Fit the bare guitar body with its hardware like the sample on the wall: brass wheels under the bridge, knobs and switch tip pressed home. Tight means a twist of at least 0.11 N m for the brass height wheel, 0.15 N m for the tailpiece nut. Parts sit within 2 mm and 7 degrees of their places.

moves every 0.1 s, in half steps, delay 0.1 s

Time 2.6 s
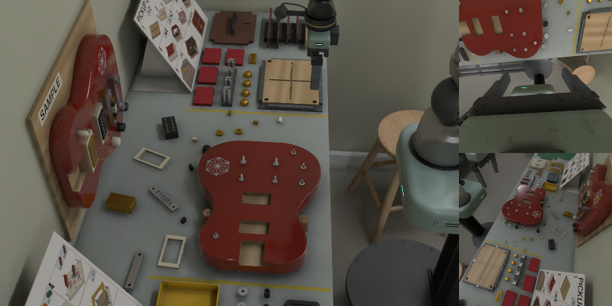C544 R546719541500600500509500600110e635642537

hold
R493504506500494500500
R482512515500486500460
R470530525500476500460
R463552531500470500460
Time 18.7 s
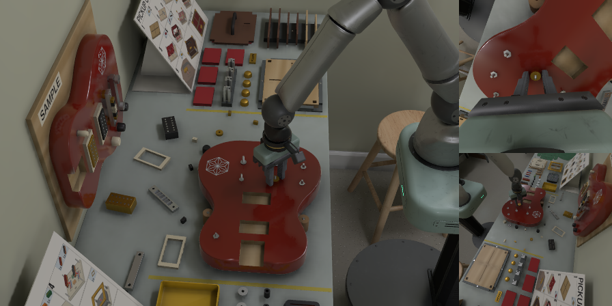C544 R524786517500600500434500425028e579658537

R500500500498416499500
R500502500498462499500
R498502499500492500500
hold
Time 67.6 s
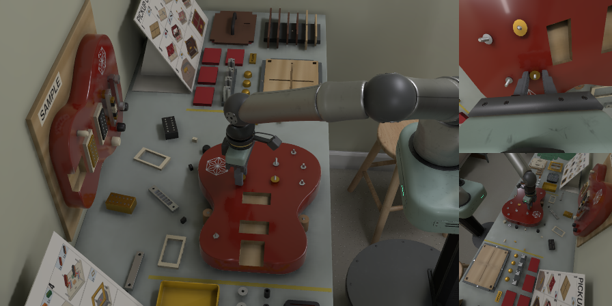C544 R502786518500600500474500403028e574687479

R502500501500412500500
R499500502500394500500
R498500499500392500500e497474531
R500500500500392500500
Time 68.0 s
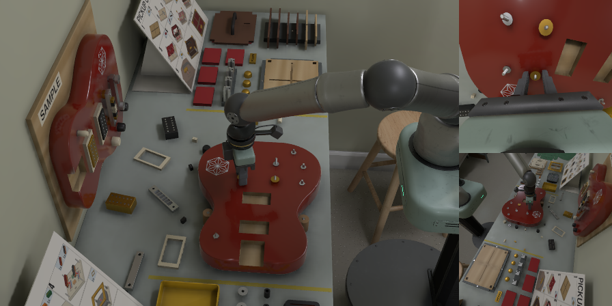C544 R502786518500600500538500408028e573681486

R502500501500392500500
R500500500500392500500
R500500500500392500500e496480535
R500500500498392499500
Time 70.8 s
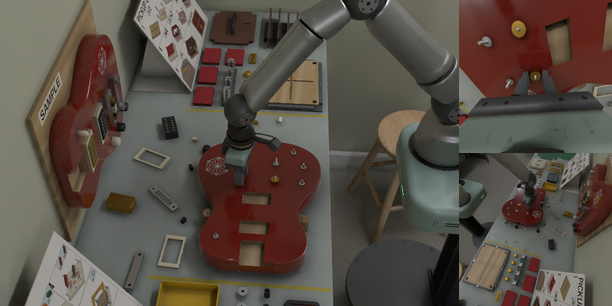C544 R502786518500600500473500404028e567668540

R500500500500500500473
hold
hold
hold
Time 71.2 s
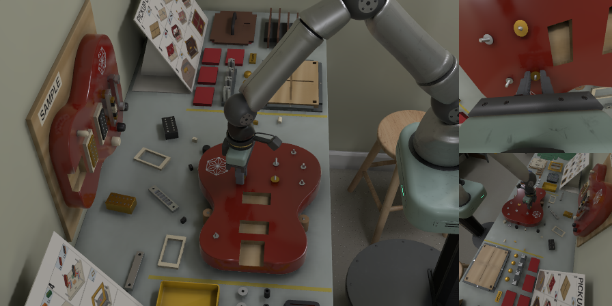C544 R502786518500600500473500404020e567668540

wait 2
R500500500500548500500
R500500500500594500500
R500500500500608500500
R500500500500608500500
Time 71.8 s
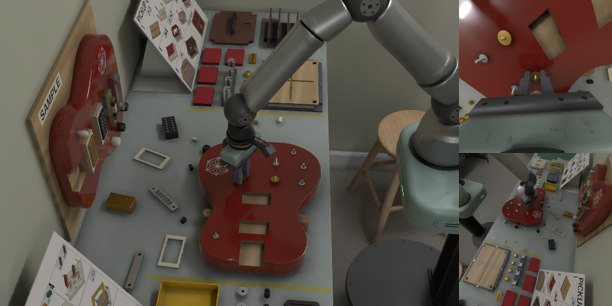C544 R502786518500600500426500433020e568667535

R500500500500608500500e508496456
R500500500502608501500
R500500500502608501500
R500500500500608500500
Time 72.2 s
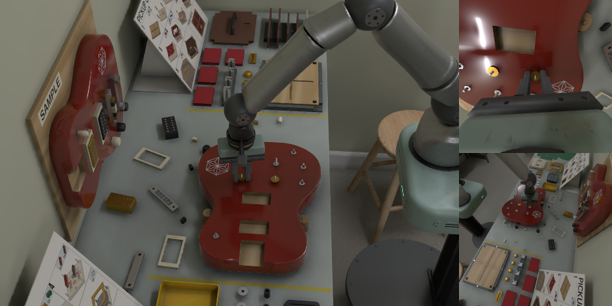C544 R502786518500600500401500510020e569667526

R500500500500608500500
R500498500502608501500
R500498500500608500500
R500498500500608500500
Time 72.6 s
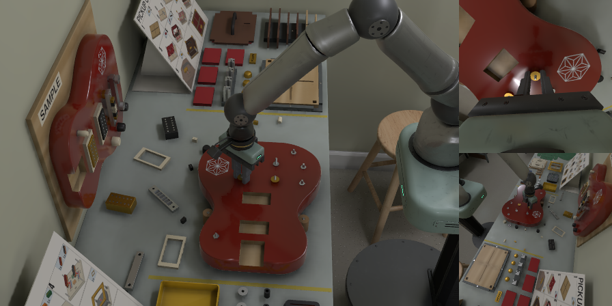C544 R502786518500600500441500581020e570667519

R500498500502608501500
R498498499502608501500e505508457
R498498499500608500500
R498498499500608500500
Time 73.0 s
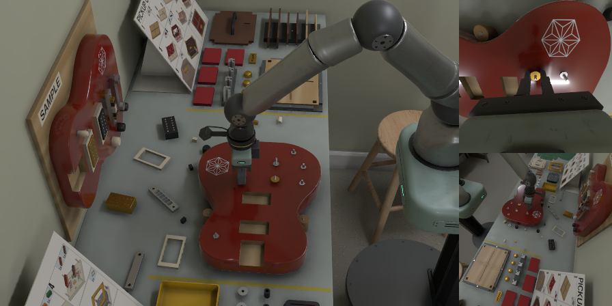C544 R503786518500600500521500598020e571669511

R500498500502608501500
R500498500502608501500e506514455
R500498500500608500500
R500498500502608501500
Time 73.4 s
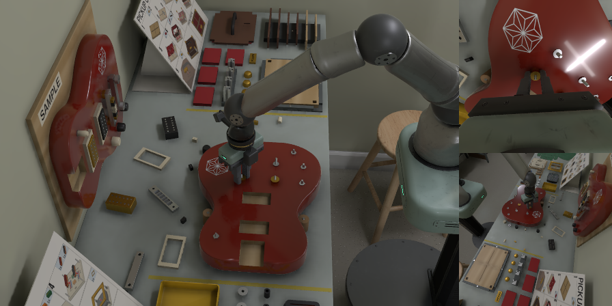C544 R502786518500600500586500550020e572672502

R500498500502608501500
R500498500500608500500
R500498500500608500500
R500498500502608501500e503526456
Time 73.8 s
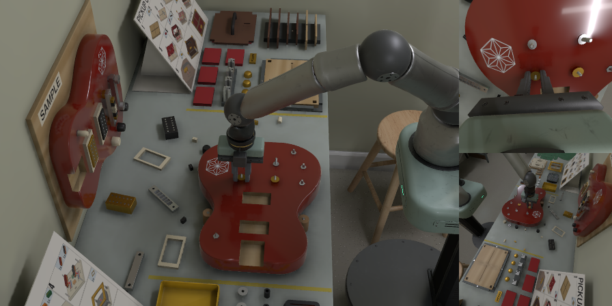C544 R502786518500600500595500470020e573676494

R500498500500608500500
R500498500500608500500
R500498500502608501500
R500496500502610501500e504532461
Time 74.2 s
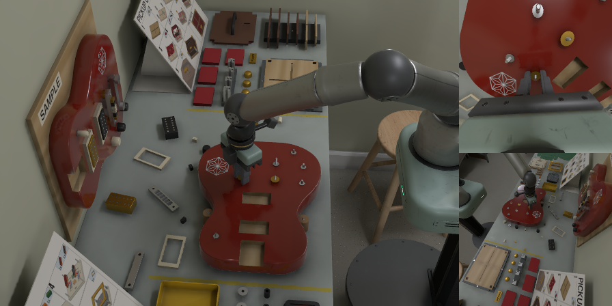C544 R502786518500600500542500409020e573682485

R500496500500610500500
R500498500500602500500
R500498500500564500500
hold
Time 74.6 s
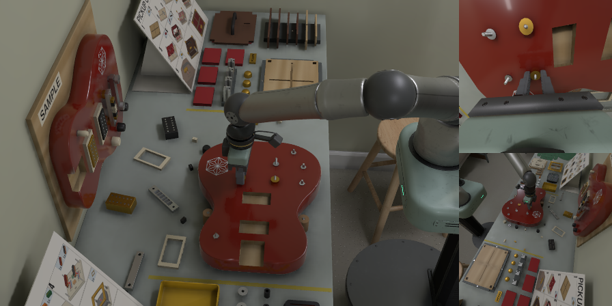C544 R502786519500600500475500403021e574687480

R501500498500504500500
hold
R501500498500500500510
R501500498500500500507
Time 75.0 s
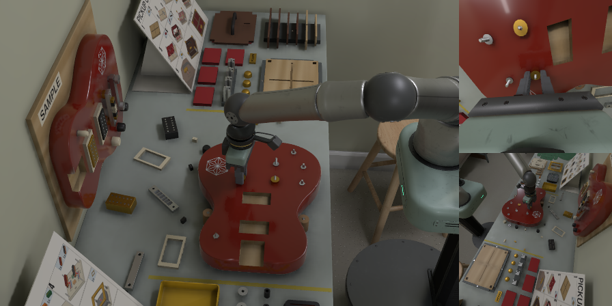C544 R502786518500600500473500404031e574687479

hold
hold
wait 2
R500472500
R496448501501494498500
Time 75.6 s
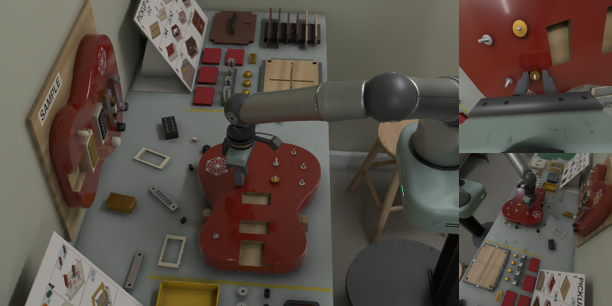C544 R502785518500600500473500404028e575686479

R476456495499466491500e489496517
R451478493499438485523e459518530
R438494494501420481500e443534534
R436504494502412482500e438546535
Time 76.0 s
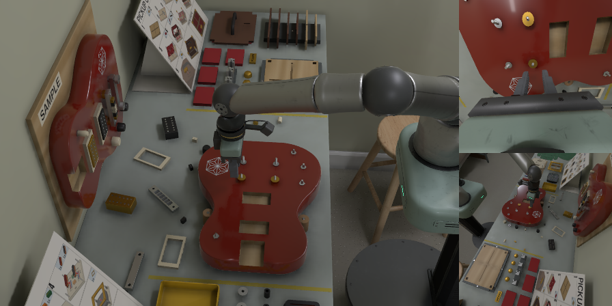C544 R495777517508600501506501400045e567689485

R432512494504412482500e441556532
R429510495509412482500
R427510497512412485500
R427510497515412488500
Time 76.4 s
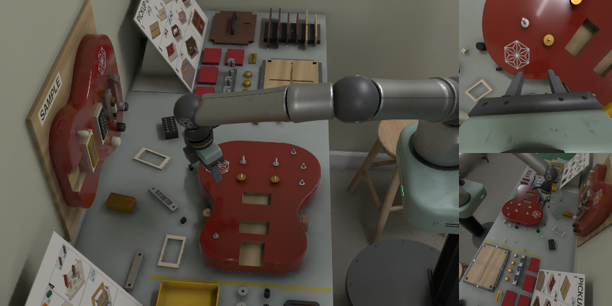C544 R480779516517597516568500427051e555702492

R425508496516410491500
R423508495517412494500
R420510496518412496500
R417510493519410501500
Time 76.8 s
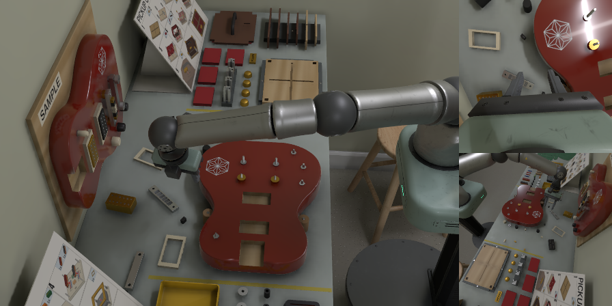C544 R463781515505593537599500487051e549715496

R416508491519410505500
R416506491519412507500
R415506488517412511500
R414508485514410514500e507486492
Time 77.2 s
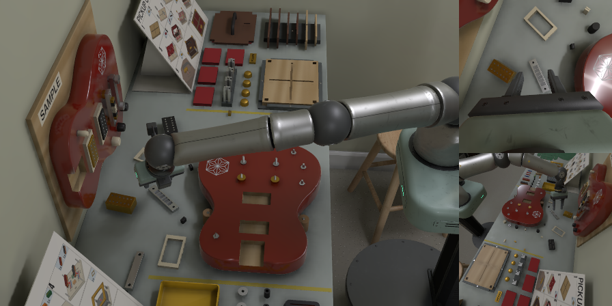C544 R444783514474586543585499553051e549717494

R416506480511410517500
R422508480508416518500
R445516486506440513500
R469524491503466510500
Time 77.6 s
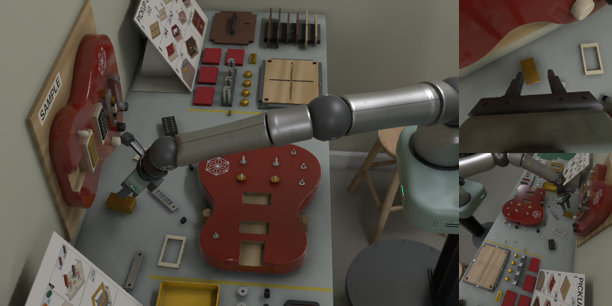C544 R427785510442578523537500593051e547715499

R487518495501486504500
R498504499499496502500
hold
hold
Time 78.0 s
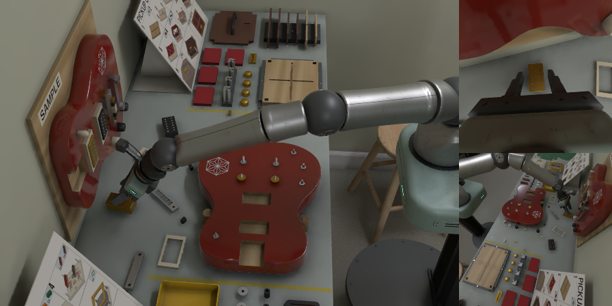C544 R424788509438576517526500596051e547715501

R500520500
R499538502
R499538502
R502526501
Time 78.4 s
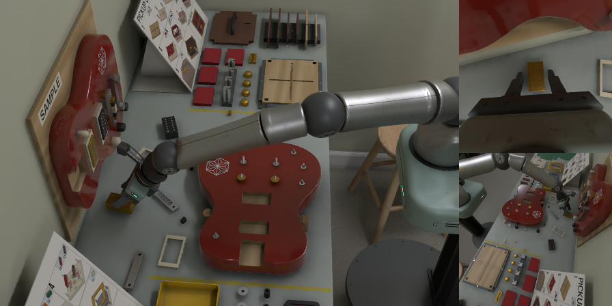C544 R424793509438577517527500596051e546718501

R501512498
hold
hold
R502500501500500500460
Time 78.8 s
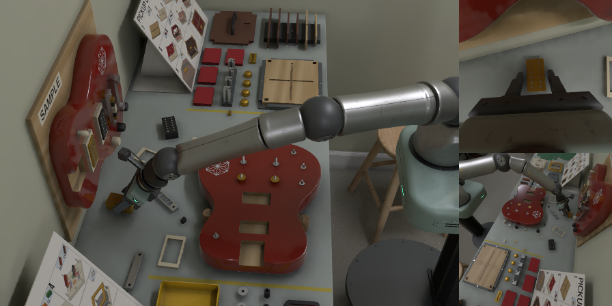C544 R424796509438576517527500596051e546719501

R502502501500500500460
R500500500500500500460
R500500500500500500490
R500500500500500500490
R500500500500500500490
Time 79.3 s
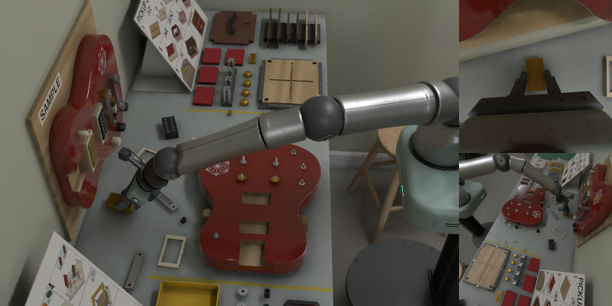C544 R424796509438576517527500596037e546719500

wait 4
R519484494500498500500
R542466485
R565458475500496500500
R583468471
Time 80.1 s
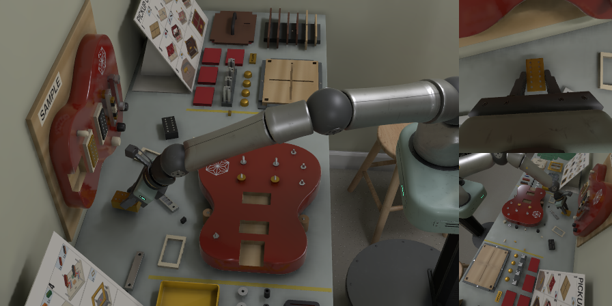C544 R433790506437576516524500597037e551707496

R595472469500496500500
R595472467500494500500
R595472469501494498500
R593470468500496500500
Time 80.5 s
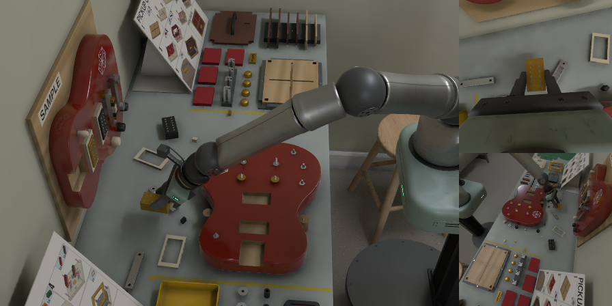C544 R454784499437577513520500598037e566688488

R593470468500496500500
R593472468500494500500
R593472468500494500500
R593472468501496498500
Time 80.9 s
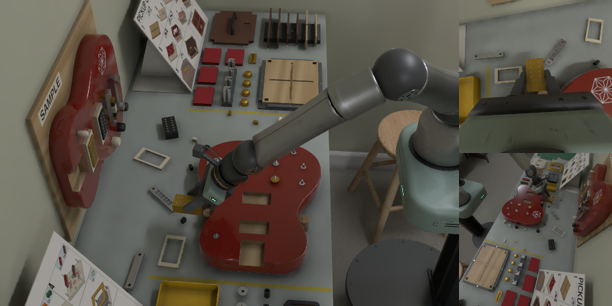C544 R475778491436576510516500599037e582675484

R593472468500496500500
R593472468500496500500
R593472468500496500500
R588478468500496500500
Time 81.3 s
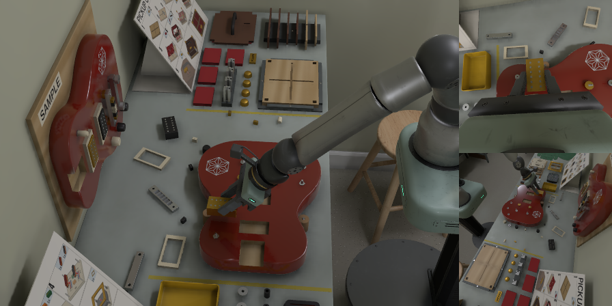C544 R496772484436576507512501599037e601666480

R578498473502496501500
R561520478502496501500
R533538486
R510544497
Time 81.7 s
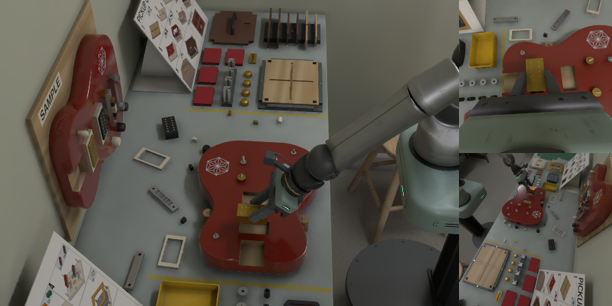C544 R510775480435576506509500600037e611666476

R500528500
R500508500
hold
hold
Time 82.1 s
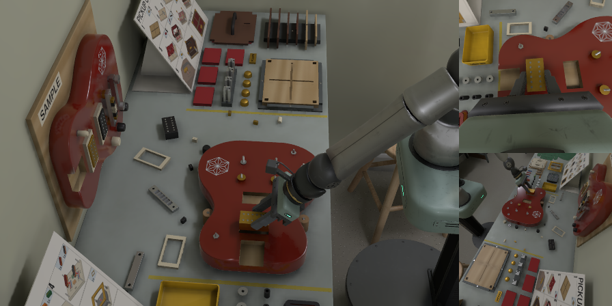C544 R510779480436576506510500600037e609668475

hold
R500506500
R500512500
R500514500
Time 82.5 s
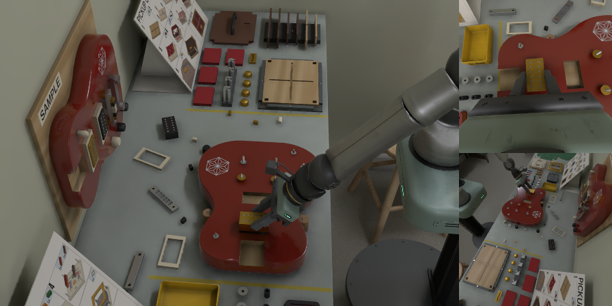C544 R510781480436576506510500600037e608668474

R500514500
R500518500
R500520500
R500512500
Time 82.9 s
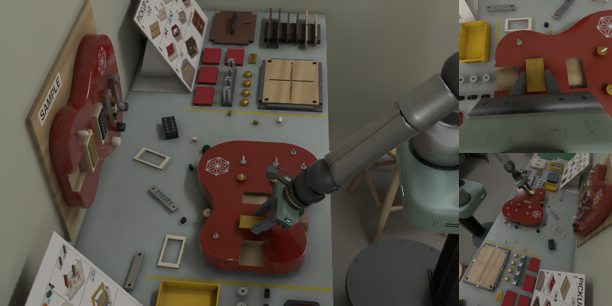C544 R510785480436576506510500600037e606670473

hold
hold
R500500500500500500510
R500500500500500500508
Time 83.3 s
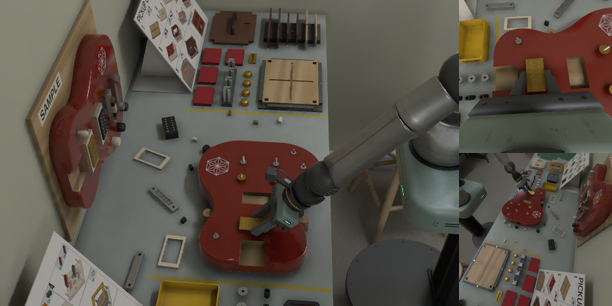C544 R510785480436576506510500600045e605671473

hold
hold
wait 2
R500472500
R496446505500502500500
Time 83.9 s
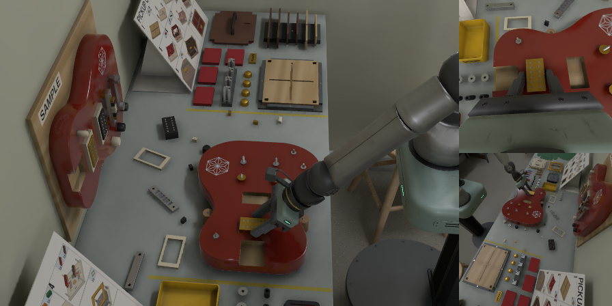C544 R510784480436576506510500600045e607669474

R481454535499512496500
R463478565499522491505
R451496587497528490500
R449506592497532490500
